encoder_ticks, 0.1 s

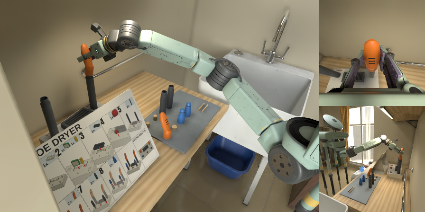R joints 26 104 -73 72 -116 64 39, 1000 157 1119, 82 19 -54, 22 -98 0, 35. Torso joints 608. Base. Camera 269 591 1514, 50 -62 -61, -75 -66 6
2340,3226,1223,2862,726,2772,2489,35,608,0,0,2048

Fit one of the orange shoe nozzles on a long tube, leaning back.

2277,3248,1221,2738,798,2829,2402,0,608,0,0,2048
